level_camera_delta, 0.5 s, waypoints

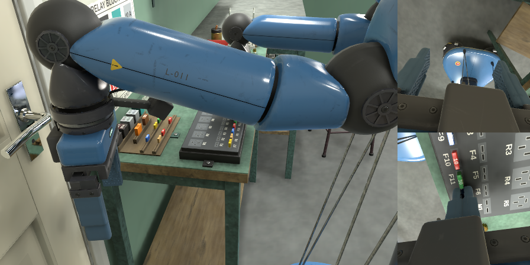R 82 435 825, 0 100 0, -98 0 21, 4. L -139 315 359, 0 100 0, -5 0 100, 94. Base. Camera 1303, -2 51 86, 100 4 0

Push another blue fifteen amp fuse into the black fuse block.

R500499501500500500512 L500500500 B500500500
